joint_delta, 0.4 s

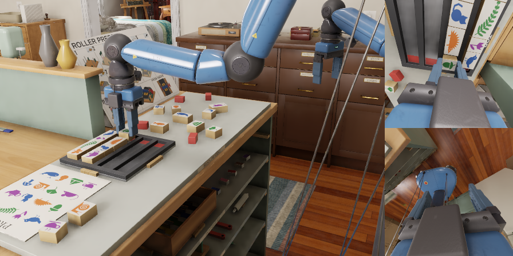R joints 0 -17 130 0 -113 0, 314 -216 106, 0 0 -100, 0 -100 0, 94. L joints 38 16 85 0 -101 77, 437 495 59, 0 0 -100, 91 42 0, 33. Torso joints 793. Base. Camera -480 929 456, 76 -54 -37, -59 -81 -3

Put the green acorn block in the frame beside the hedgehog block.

L509503475500522491491 B500500500
